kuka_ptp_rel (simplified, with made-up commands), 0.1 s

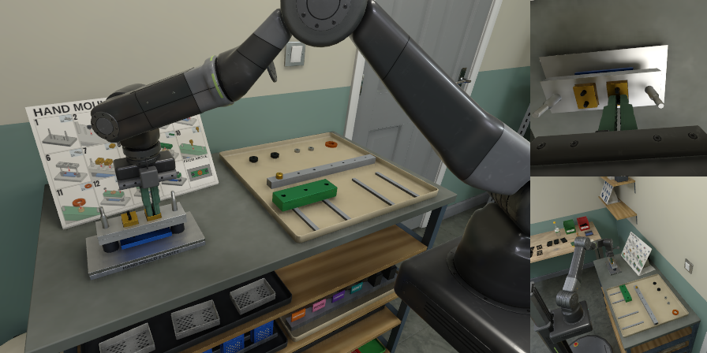R joints -55 62 49 0 68 55, 503 518 100, 1 0 -100, 1 -100 0, 4. Torso joints 539. Base. Camera -113 575 499, 77 -42 -48, -46 -89 3

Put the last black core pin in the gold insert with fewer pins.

PTP_REL {A1 -0.01, A2 -0.03, A3 0.07, A4 0.00, A5 -0.04, A6 0.01}
GRIP(14.5)
